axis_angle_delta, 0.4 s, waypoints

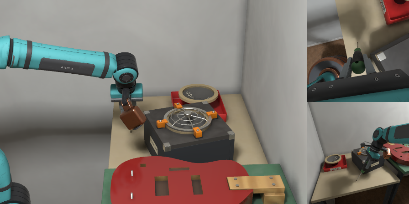R 524 -76 911, 23 31 -92, 82 -58 1, 32. Base. Camera -356 -1456 1814, 52 72 -47, 81 -59 -2

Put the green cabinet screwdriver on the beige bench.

position: -3.6 -5.2 -8.5; rotation: -0.81 0.58 -0.01 17.4; gripper: 2.2
base: 0.0 0.0 0.0
